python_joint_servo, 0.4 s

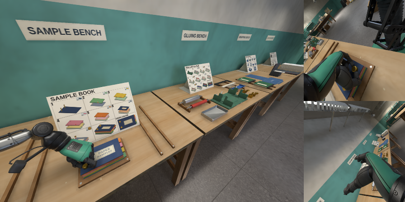R joints 45 78 66 144 81 -104 123, 202 -319 1459, 90 44 8, 41 -89 20, 96, tips 15 -12 123, 21 106 124, 4 106 125, -13 107 122, -28 104 102. L joints 77 75 -88 107 118 -63 -79, 389 242 865, 1 -1 -100, 16 99 -1, 11, tips 20 -28 107, 18 -64 109, 6 -45 63, -10 -43 56, -22 -42 51. Torso joints 262. Base. Camera 139 -9 1337, 85 -9 -53, -10 -100 1
right.servo_j([0.790, 1.357, 1.145, 2.509, 1.418, -1.815, 2.143])
right.gripper.move(0.096)
right.move_thumb(0.015, -0.012, 0.123)
right.move_index(0.021, 0.106, 0.124)
right.move_middle(0.004, 0.106, 0.125)
right.move_ring(-0.013, 0.107, 0.122)
right.move_little(-0.028, 0.104, 0.102)
left.servo_j([1.337, 1.304, -1.537, 1.872, 2.056, -1.104, -1.384])
left.gripper.move(0.011)
left.move_thumb(0.020, -0.028, 0.107)
left.move_index(0.018, -0.064, 0.109)
left.move_middle(0.006, -0.045, 0.063)
left.move_ring(-0.010, -0.043, 0.056)
left.move_little(-0.022, -0.042, 0.051)
torso.move(0.262)
base.move(0.000, 0.000, 0.000)

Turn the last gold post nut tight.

left.servo_j([1.338, 1.305, -1.537, 1.873, 2.056, -1.106, -1.383])
left.gripper.move(0.032)
left.move_thumb(0.016, -0.015, 0.109)
left.move_index(0.015, -0.080, 0.109)
left.move_middle(0.006, -0.044, 0.073)
left.move_ring(-0.010, -0.039, 0.062)
left.move_little(-0.022, -0.040, 0.056)
